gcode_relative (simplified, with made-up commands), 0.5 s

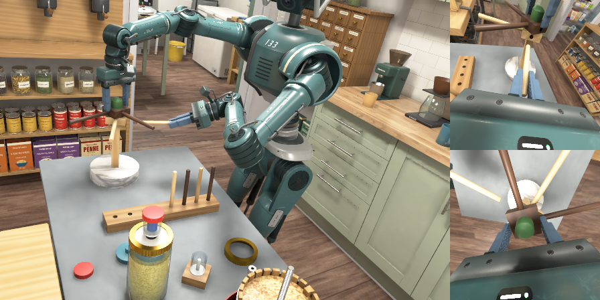R 581 13 1064, -1 0 -100, 82 58 -1, 59. L 404 42 1017, 90 -13 -41, -13 -99 3, 11. Base. Camera 637 1122 1518, -33 -82 -46, -94 29 16

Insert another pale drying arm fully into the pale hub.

T1 G91 G1 X0.0 Y0.0 Z0.0 A0.0 B0.0 C0.0 S49.3
T2 G91 G1 X14.4 Y-5.3 Z1.7 A1.2 B-3.7 C-0.6 S0.0
